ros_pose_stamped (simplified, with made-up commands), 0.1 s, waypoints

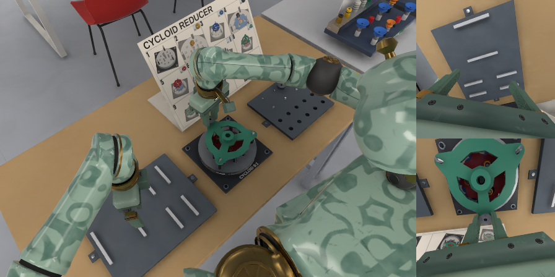R 519 70 93, 0 0 -100, -34 94 0, 25. L 376 347 116, 1 0 -100, 96 -29 1, 110. Base. Camera 66 308 754, 50 -25 -83, -48 -88 -2
right_pose: {position: {x: 0.5190, y: 0.0705, z: 0.0930}, orientation: {x: -0.173, y: 0.985, z: -0.001, w: 0.000}}
right_gripper: {position: 0.0254}
left_pose: {position: {x: 0.3764, y: 0.3468, z: 0.1159}, orientation: {x: 0.804, y: 0.595, z: 0.004, w: 0.001}}
left_gripper: {position: 0.1095}
base: {forward: 0.0000, left: 0.0000, turn_left: 0.000}

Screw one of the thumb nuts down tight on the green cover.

right_pose: {position: {x: 0.5179, y: 0.0705, z: 0.0909}, orientation: {x: 0.066, y: 0.998, z: -0.001, w: 0.000}}
right_gripper: {position: 0.0200}
left_pose: {position: {x: 0.3765, y: 0.3467, z: 0.1161}, orientation: {x: 0.804, y: 0.595, z: 0.000, w: -0.001}}
base: {forward: 0.0000, left: -0.0002, turn_left: 0.000}
